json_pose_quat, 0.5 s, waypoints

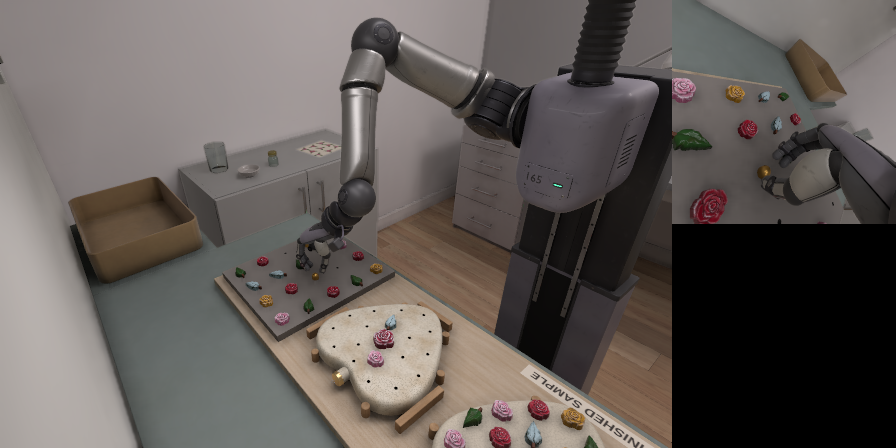R 462 -278 68, 0 0 -100, 44 -90 0, 21, tips 13 23 105, 20 56 105, 5 56 105, -9 34 56. Base. Camera 808 309 569, -49 -71 -51, -81 59 -5
{"arm": {"position": [0.462, -0.278, 0.068], "rotation": [0.001, -0.974, -0.226, 0.001], "gripper": 0.021, "thumb": [0.013, 0.023, 0.105], "index": [0.020, 0.056, 0.105], "middle": [0.005, 0.056, 0.105], "ring": [-0.009, 0.034, 0.056]}, "base": [0.000, 0.000, 0.000]}

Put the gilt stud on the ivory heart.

{"arm": {"position": [0.462, -0.282, 0.051], "rotation": [0.000, -0.974, -0.226, 0.001]}}
